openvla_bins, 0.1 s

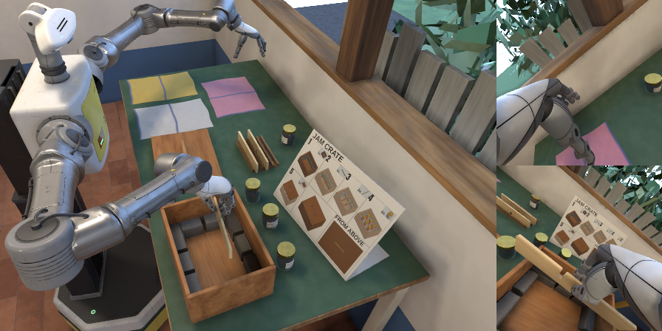R -88 121 1060, -2 73 68, 93 -24 29, 2, tips 17 39 134, 25 59 135, 7 57 135, -11 56 131. L 6 -488 1614, -2 73 68, -96 17 -22, 104, tips 9 10 133, 25 -112 135, 6 -113 135, -11 -113 131. Base. Camera 1046, 2 -73 -68

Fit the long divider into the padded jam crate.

126 135 124 128 129 128 0 128 128 128 128 128 128 128 128 128 128 128 128 128 128 128 128 128 128 255 128 128 128 128 128 128 128 128 128 128 128 128 128 128 128
